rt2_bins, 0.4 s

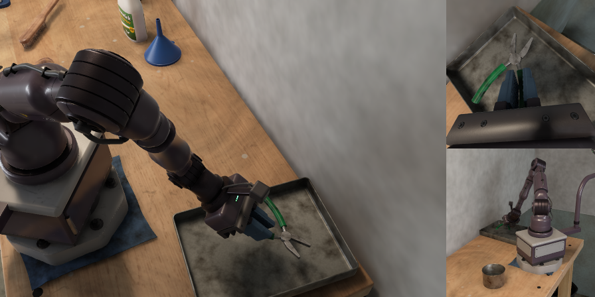R 399 -17 77, 75 -9 -66, -13 -99 0, 11. Camera 413 -425 756, -13 65 -75, 98 18 -1

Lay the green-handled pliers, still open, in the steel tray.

0 130 125 123 128 128 128 254
